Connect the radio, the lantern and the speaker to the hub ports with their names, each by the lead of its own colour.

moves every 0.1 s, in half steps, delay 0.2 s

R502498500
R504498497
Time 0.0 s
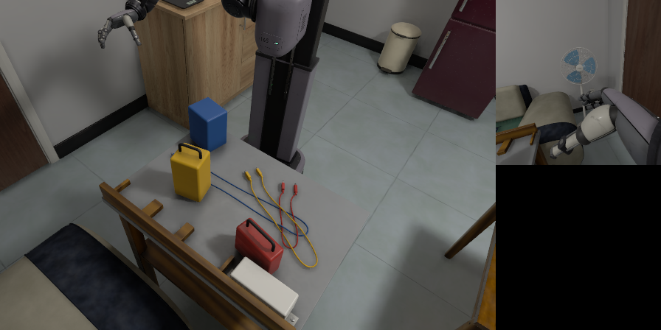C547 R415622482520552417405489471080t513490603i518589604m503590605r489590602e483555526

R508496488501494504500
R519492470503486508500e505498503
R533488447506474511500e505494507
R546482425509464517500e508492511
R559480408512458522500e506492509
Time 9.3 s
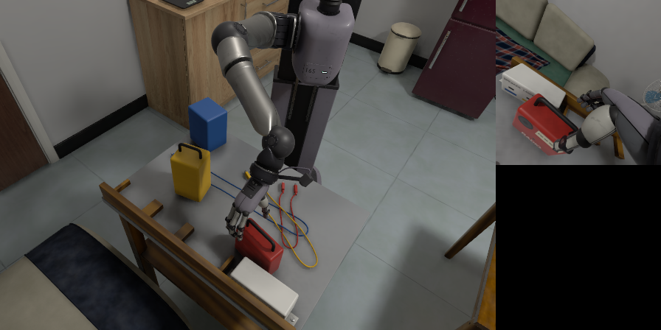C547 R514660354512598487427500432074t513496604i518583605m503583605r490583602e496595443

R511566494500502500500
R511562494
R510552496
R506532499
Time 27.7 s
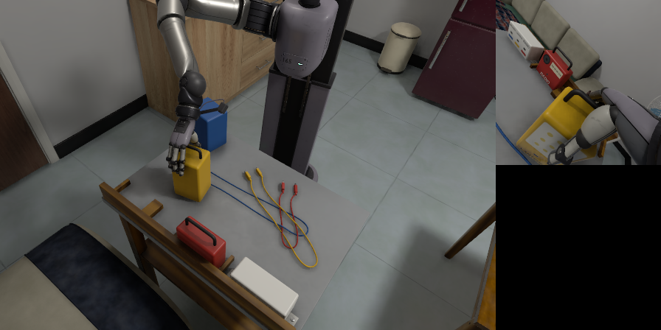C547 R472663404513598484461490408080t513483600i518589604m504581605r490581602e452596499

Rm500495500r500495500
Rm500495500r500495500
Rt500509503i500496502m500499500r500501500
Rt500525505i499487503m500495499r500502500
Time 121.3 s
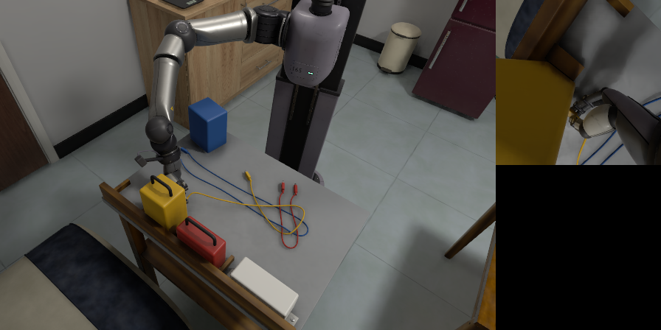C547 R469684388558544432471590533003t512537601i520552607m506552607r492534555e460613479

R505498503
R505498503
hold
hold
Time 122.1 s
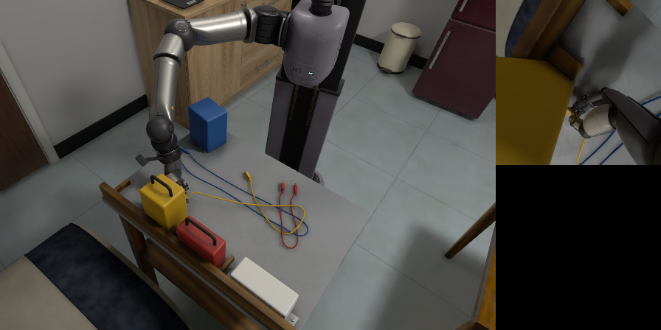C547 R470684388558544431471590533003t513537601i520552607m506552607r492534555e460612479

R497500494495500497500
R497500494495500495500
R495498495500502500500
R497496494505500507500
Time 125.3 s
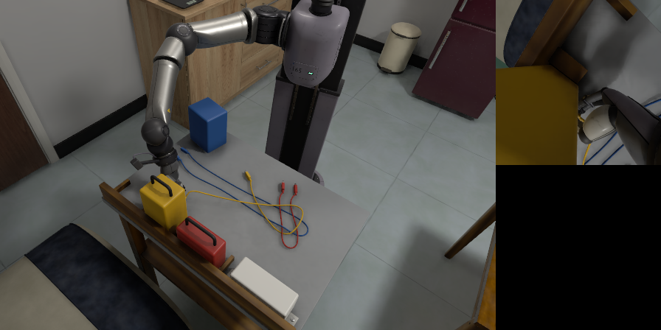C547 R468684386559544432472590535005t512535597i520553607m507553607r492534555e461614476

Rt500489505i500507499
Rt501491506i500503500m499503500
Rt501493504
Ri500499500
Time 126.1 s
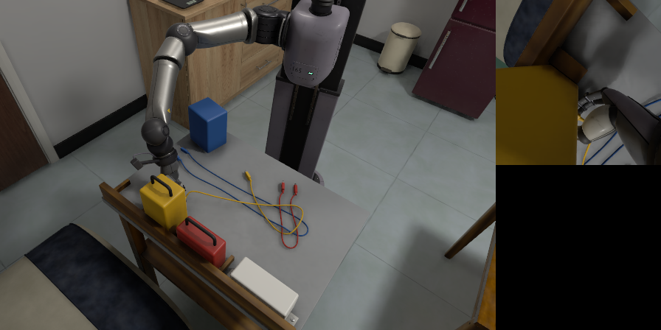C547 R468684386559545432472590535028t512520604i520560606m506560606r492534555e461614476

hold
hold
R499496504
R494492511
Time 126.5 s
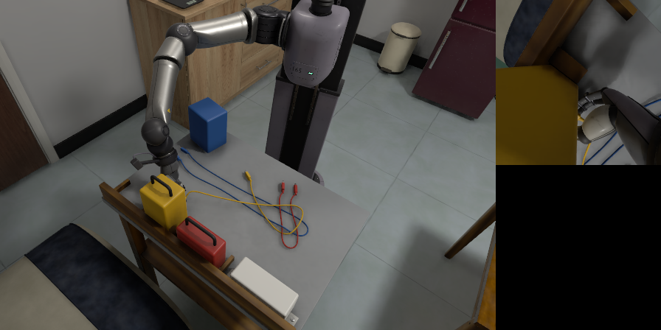C547 R468684386559545432472590535028t512519604i520560606m506560606r492534555e461614476

R487484520
R482476527
R484462535
R485446543
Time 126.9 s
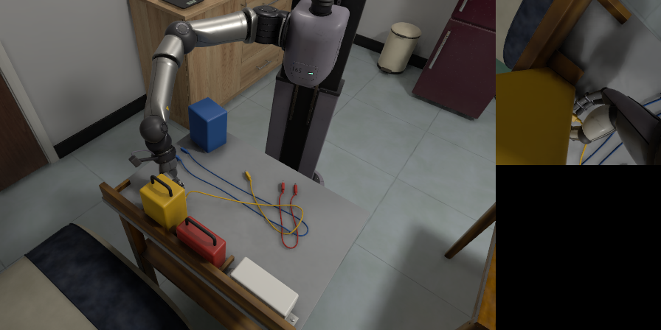C547 R467683388559545432472590535028t512519604i520560606m506560606r492534555e461613478

R492434548
R496430547
R500444536
R501466520
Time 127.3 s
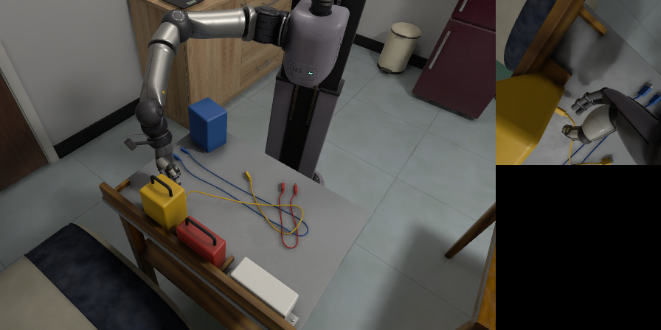C547 R464674395558544432472590535028t512519604i520560606m506560606r492534555e457609486

R501486508
hold
hold
hold
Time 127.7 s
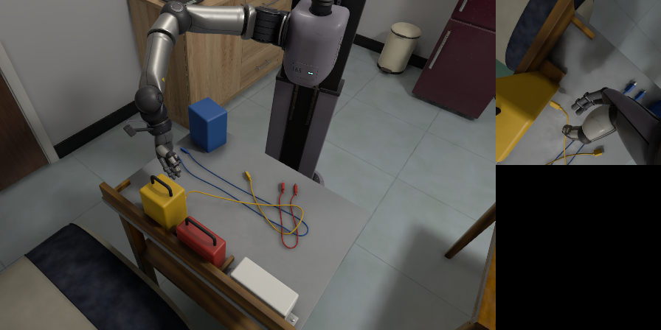C547 R464669399559545432472589535028t512519604i520560606m506560606r492534555e455606492

Rt500497501i499504501m499496498
Rt500488502i498514502m499485489
Rt500478501i496523500m499478474
Rt500476498i494523497m500482467
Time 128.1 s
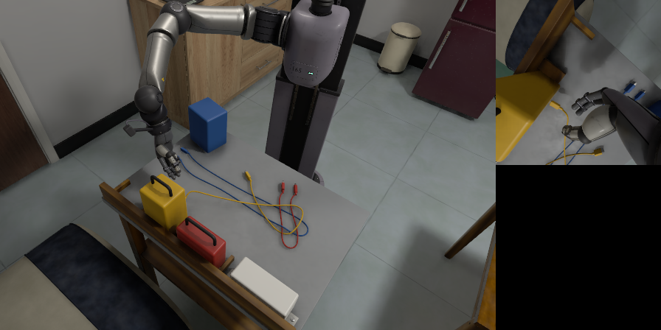C547 R464669399559544432473590535030t512517605i519563606m505557604r492534555e455606492

Rt501483497m501492474
Rm501499484
Rm500500492
Rm500500496
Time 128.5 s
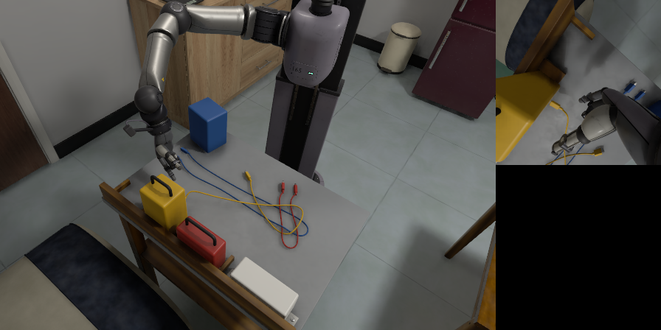C547 R464669399559545432472590535057t513492604i513588604m505536568r492534555e455606492

R504498501498500502500t500503501i500496501
R508500501496504515500t500511501i500489501e503478504
R512502500495510531500t500511501i500488501e505466503
R520502501492514550500t500512500i500487500e510450498
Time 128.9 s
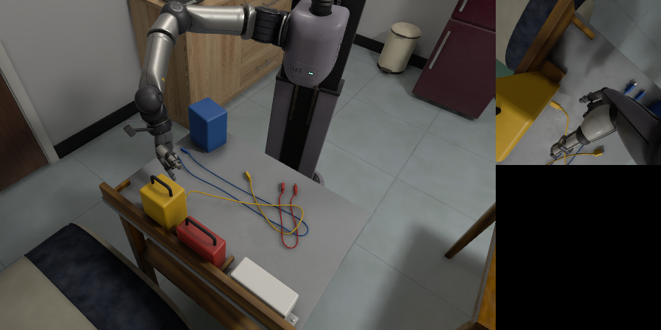C547 R464669399558545432472589535056t513492604i513586605m505536563r492534555e455606492

R526504499491518563500t499510500i499488500e516442489
R531504501490520569500t500511500i500488500
R530506499490520571500t500511500i500488500
R530506499492520572500t500509500i500488500
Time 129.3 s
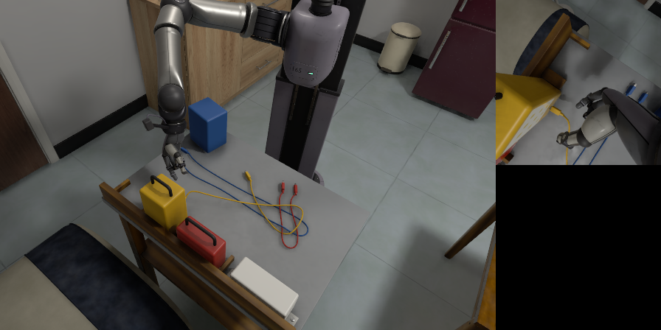C547 R466670399538556426450579535033t513507605i513569605m505536563r492534555e457599492

R528506497495520574500t500509500i500495500
R530506495495522576500t500509500i500495500
R530508495497522576500t500508498i501490497m500500499r500500499
R530510495501522575500t500503500i500497500m500501500r499500500
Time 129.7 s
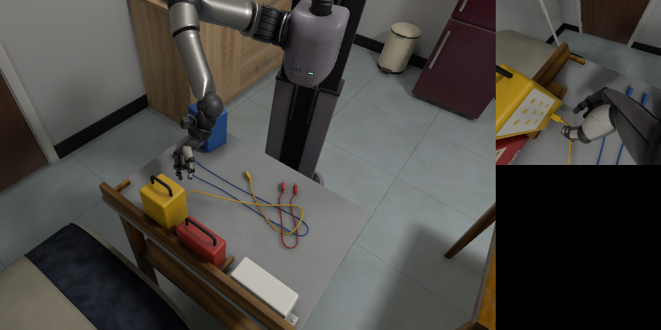C547 R470672399504563422426554539015t513519605i513557606m505536563r492534555e464590481

R529512493503520573500t501509498i501492498m500500499r500500499
R523516490505518564500t502520493i503483493m500500498r500500498
R516520487505516552500t500503499i500498499m500500501r500500501
R505522485504510534500t499492502i498510503m500500501
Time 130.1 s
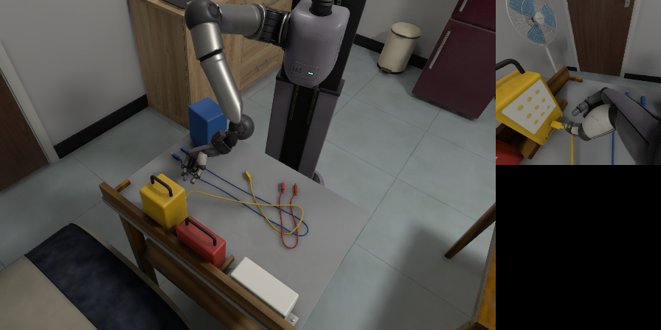C547 R473674398469557424415519549002t513528604i514548604m505537562r492534555e478591462

R499522484501506520500t499491503
R496516489
hold
hold
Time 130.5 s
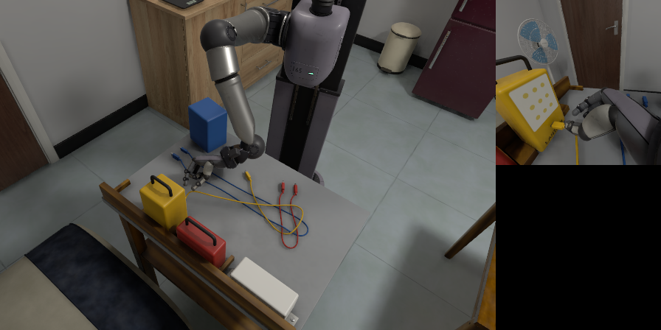C547 R473677395453551427416501554006t513526604i513553605m505537562r491534556e489599452

hold
R499506494
R496514487
R493522483
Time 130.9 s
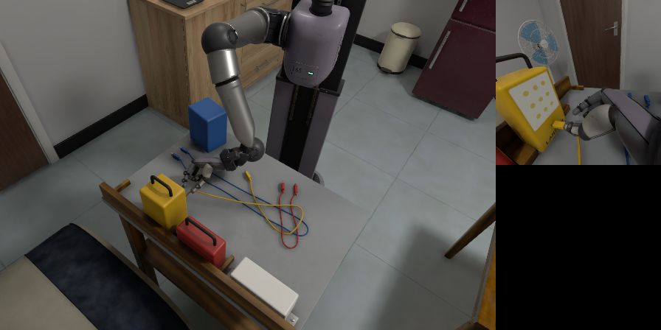C547 R473678394453550427416500554008t513524605i513554605m505537562r491534556e489600451

R493524485
R494524489
R497522494
R500514498
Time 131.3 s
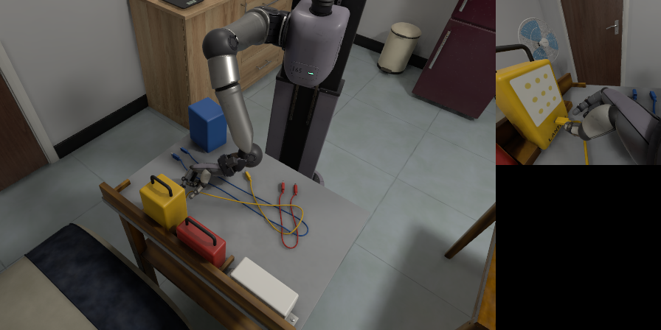C547 R471682392453550427416500555008t513524605i513554605m505537562r491534556e490603450

hold
hold
hold
hold
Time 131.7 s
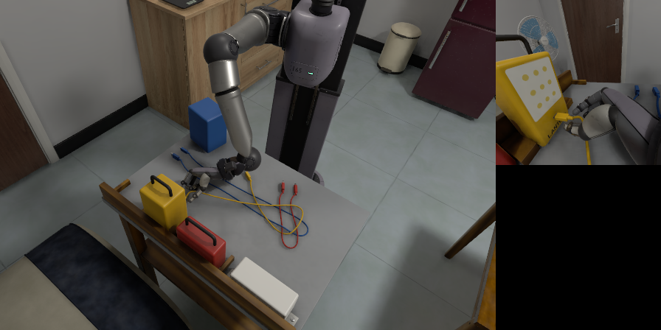C547 R471685391453550427416500554008t513524605i513554605m505537562r491534556e491606449

Rt500505500i500496500
Rt500506500
Rt500506500i501495500
Rt500505499i500496499
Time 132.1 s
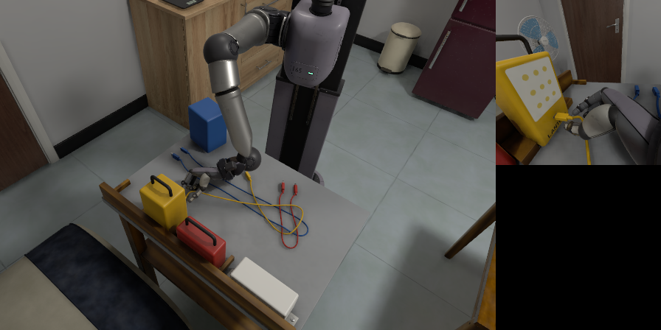C547 R471685391453550427416500554005t513527605i513552605m505537562r491534556e491606449

Rt502515494i503485494m500500498r500500498
Rt501505498i501495498m499500500r500500499
Rt501511496i502489496m500500498r500500498
Rt502520491i503481491m500500497r500500498
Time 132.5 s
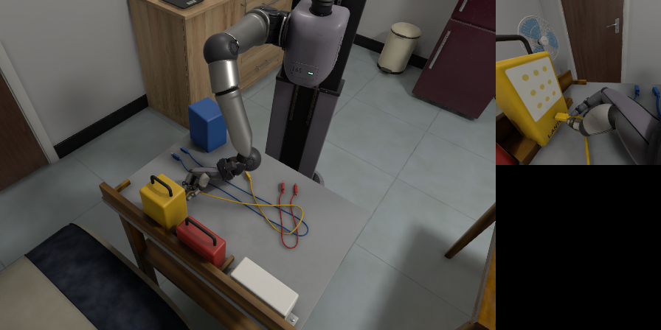C547 R471685391453550427416500554000t513533604i514546604m505537561r491534555e491606449

Rt503526487i505476487r500500498
Rt502519492i503483492m500500497r500500498
Rt501510496i502491496m500500497r500500498
Rt500504498i500497499r500500498
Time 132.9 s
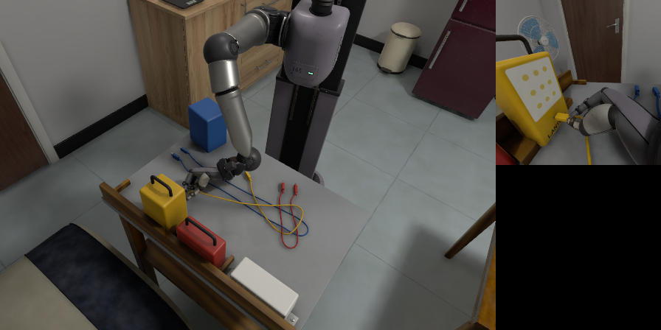C547 R471685391453550427416500554000t513534603i514544604m505537559r491534553e491606449

Rm500500498r500500498
Rm500500498r500501498
Rt501506499
Rr500501499
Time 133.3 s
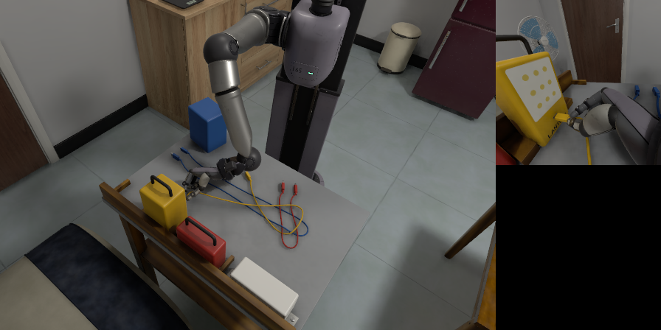C547 R471685391453550427416500554000t512533603i514545604m505537556r491534550e491606449

Rt501505499i501497499m500500501
Rt501500500i500501500m500500503r500499502
Rt500495500i499504500m500500504r500499505
Rt500494501i499505501m500498504r500499506
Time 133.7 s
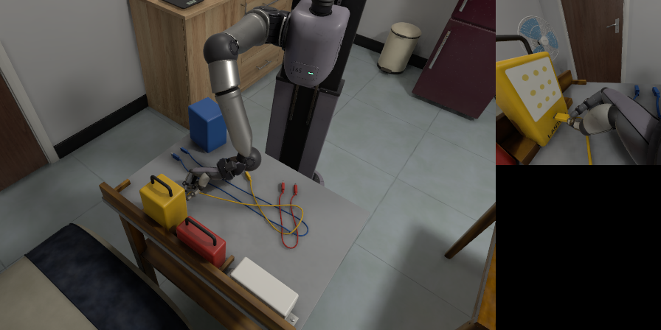C547 R471685391453550427416500554000t512533604i514546605m505537555r491535549e491606449

Rm500499504
Rt500497500
hold
Rm500501501
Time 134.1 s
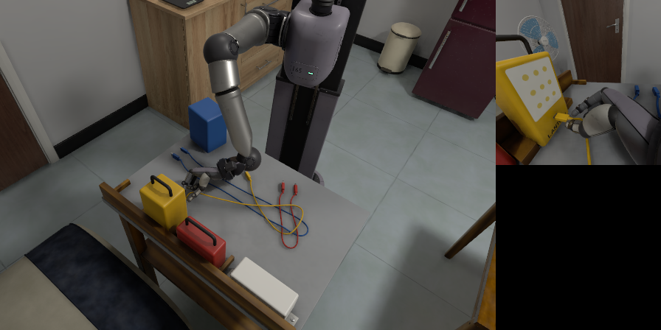C547 R471685391453550427416500554002t512528605i513551605m505536561r491534555e491606449

R502500500m500501501
R502502500
R502504500
R500504502
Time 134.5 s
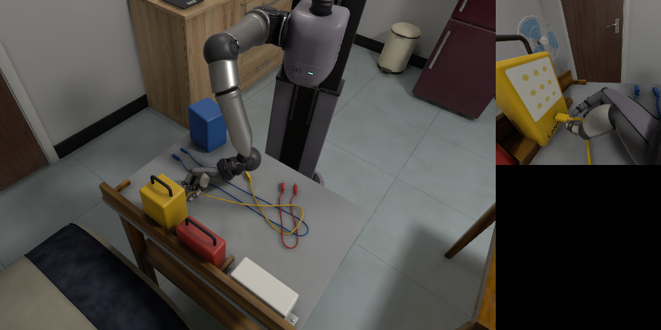C547 R471685391453550427416500554004t512527604i513551606m505536562r491534555e491606449

hold
hold
hold
hold
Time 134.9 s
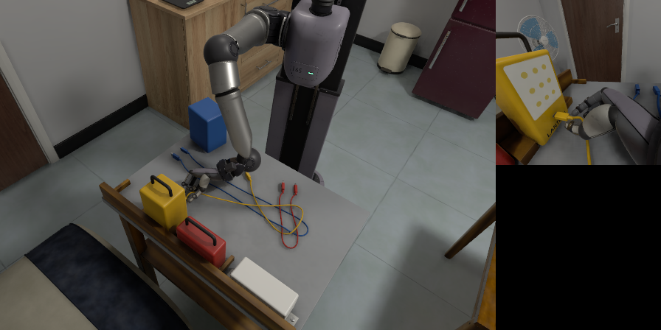C547 R471685391453550427416500554004t512527604i513551606m505537562r491534555e491607449

Rt500501500i500498500
Rt501510497i502489496m500500499r500500499
Rt500503500i500496500m500500501r500500501
Rt501507498i501492497m500500499r500500499
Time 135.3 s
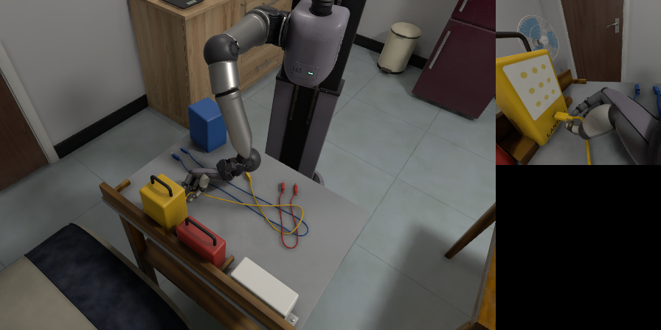C547 R471686391453550427416500554003t512528604i513550606m505537562r491534555e491607449

Rt503520491i504480490m500500498r500500498
R502498500t505532481i507469479m500500497
Rt505531483i507471481m500500497r500500498
Rt504527486i506475484m500500497r500500498
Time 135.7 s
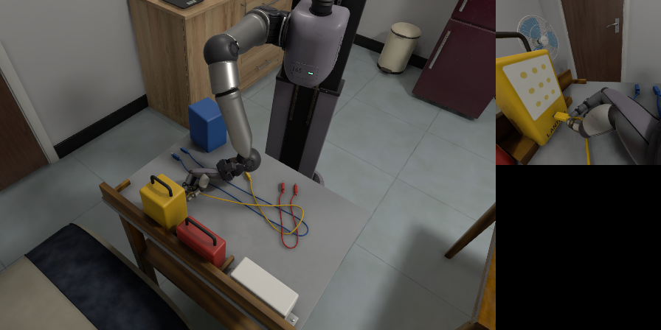C547 R471686391453550427416500554000t513532603i514545604m505537561r491534554e491607449

Rt503520491i504483491r500500498
Rt502512495i502489495m500500497r500500498
Rt501508498i501493498r500500498
Rt502506498i501495498m500500498r500500498
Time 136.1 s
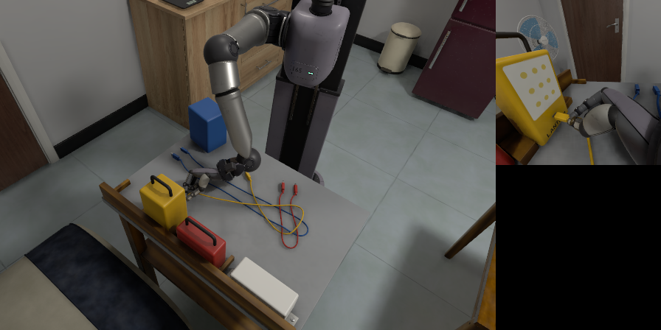C547 R471685391453550427416500555000t512534603i514542603m505537557r491534551e491607449

Ri501496499m500500498r500501498
Rt501503499i500497499r500501498
Rt500502500i500498500r500501499
Ri500499500m500500501r500501500
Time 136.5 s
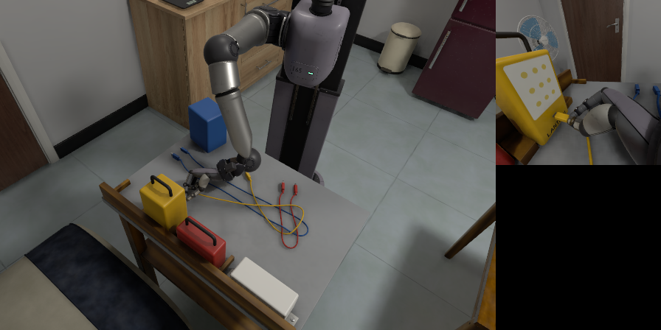C547 R471686391453550427416500554000t513535603i515542604m505537554r491535549e491607449

Rt500501500m500500502r500500501
Rr500500502
R502496502m500500502
R502494502t500501500
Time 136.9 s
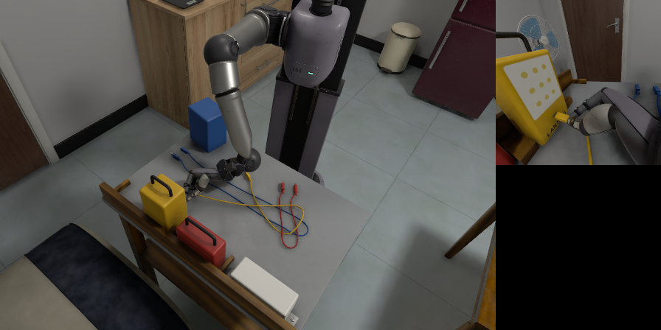C547 R471686391453550427416500554000t513534604i514543605m505537555r491535549e491607449

R500492502i500499500m500500502r500499501
Rt500498501i499504501m500500505r500499505
Rm500500505
hold
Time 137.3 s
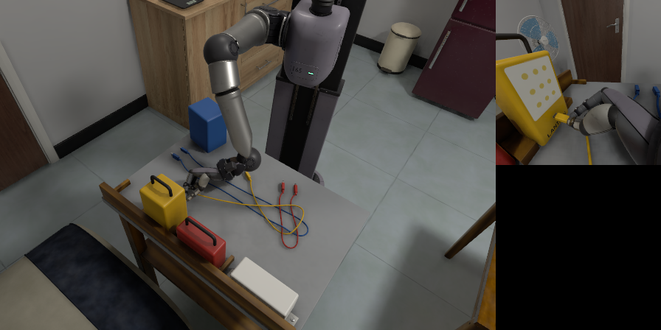C547 R471685391453550427416500554000t512533604i514544605m505537558r491535551e491606449

Ri500501500
hold
hold
Rt500495500i499506500
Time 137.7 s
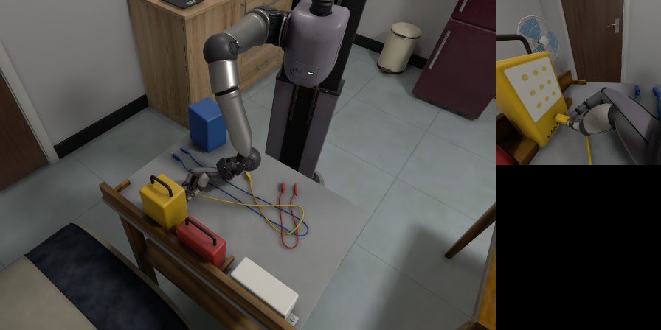C547 R471685391453550427416500554000t512531605i513547606m505537562r491534555e491606449

hold
hold
hold
hold
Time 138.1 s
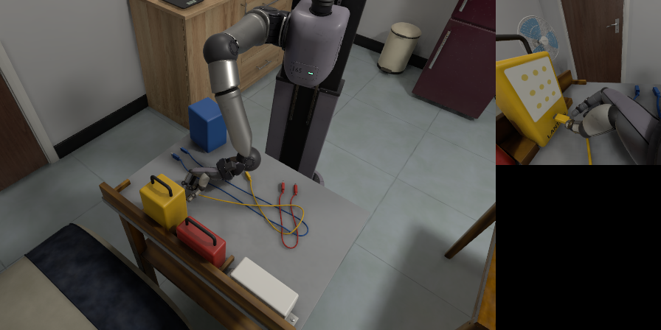C547 R471685391453550427416500554004t512527605i513552606m505537562r491534555e491606449

hold
hold
hold
hold
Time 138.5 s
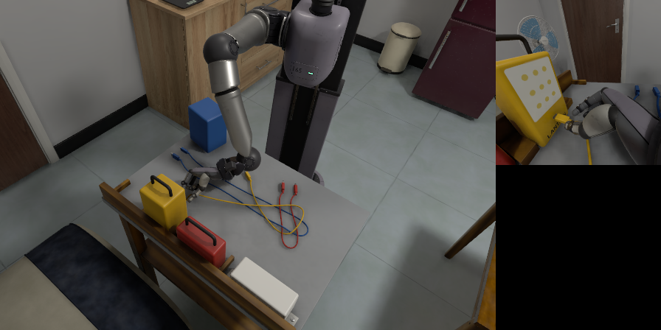C547 R471685391453550427416500554006t512526605i513553606m505537562r491534555e491606449

hold
hold
hold
R502500502
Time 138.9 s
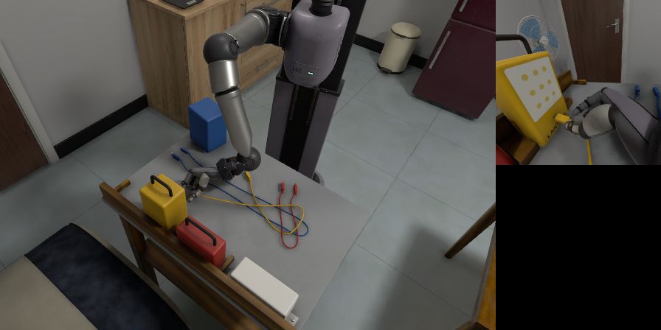C547 R471685391453550427416500554006t512526605i513553606m505537562r491534555e491606449

R504504501
R504506501
R504508501
R504508501
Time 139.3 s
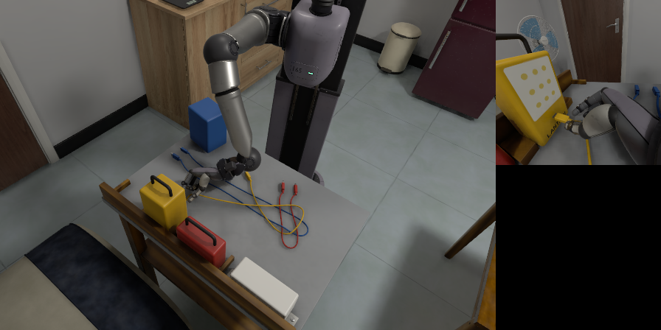C547 R471685391453550427416500554006t512526605i513553606m505537562r491534555e491606449

R504508501
hold
hold
hold
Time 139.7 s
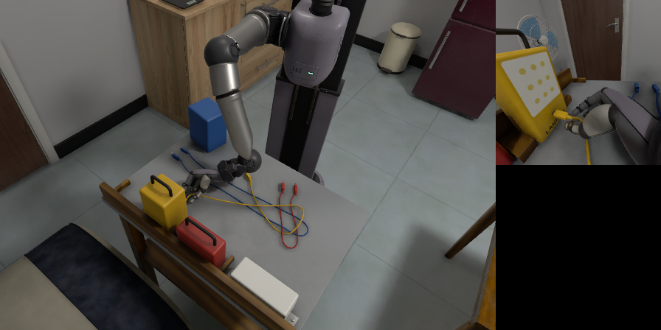C547 R471687391453550427416500554006t512526605i513553606m505537562r491534555e491608449

Rt500503500i500497500
Rt501509498i501492498
Rt500503500i500497500
hold
